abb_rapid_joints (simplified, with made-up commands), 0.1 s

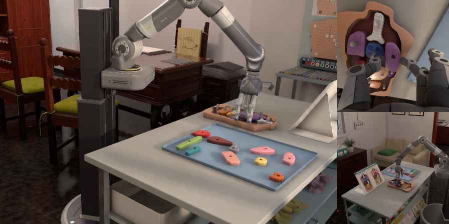R joints 8 44 14 92 -27 53 103, 656 21 893, 0 1 -100, -28 -96 -1, 36, tips 0 -32 175, 30 99 175, 0 28 178, -30 95 176. Torso joints 783. Base. Camera 596 -1759 1450, -17 93 -31, 98 19 4
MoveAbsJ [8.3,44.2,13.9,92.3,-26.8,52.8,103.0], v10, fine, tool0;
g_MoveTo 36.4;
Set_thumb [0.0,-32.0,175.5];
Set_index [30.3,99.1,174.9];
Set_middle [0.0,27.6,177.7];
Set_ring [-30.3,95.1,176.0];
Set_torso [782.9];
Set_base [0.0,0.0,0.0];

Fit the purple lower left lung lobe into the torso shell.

MoveAbsJ [8.2,44.8,13.7,92.3,-26.7,52.1,103.2], v40, fine, tool0;
g_MoveTo 21.8;
Set_thumb [0.0,-17.7,171.6];
Set_index [30.3,98.8,175.0];
Set_middle [0.0,7.7,170.9];
Set_ring [-30.3,94.8,176.1];
